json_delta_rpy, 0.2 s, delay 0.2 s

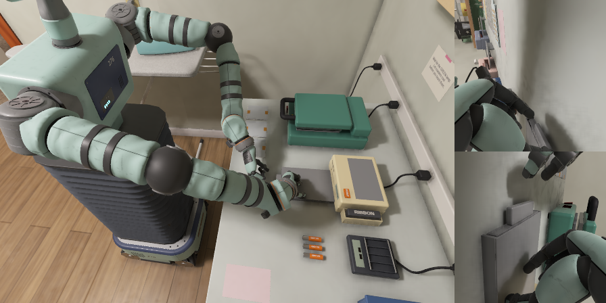R 676 -96 26, 69 15 -71, -22 98 0, 18, tips 14 18 105, 14 61 105, 6 37 63. L 561 -61 26, 70 1 -71, -1 100 0, 28, tips 13 -12 105, 12 -69 106, 5 -37 62. Camera 552 -537 719, -15 63 -76, 99 15 -7

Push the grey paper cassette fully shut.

{"right": {"position": {"x": -22.0, "y": -17.9, "z": 21.0}, "grip": 0.54, "thumb": {"thumb_x": -2.3, "thumb_y": -5.6, "thumb_z": 0.0}, "index": {"index_x": -1.3, "index_y": 6.2, "index_z": 0.0}}, "left": {"position": {"x": -26.5, "y": 23.7, "z": 27.9}, "grip": 0.55, "thumb": {"thumb_x": 0.0, "thumb_y": 1.0, "thumb_z": 0.1}}}
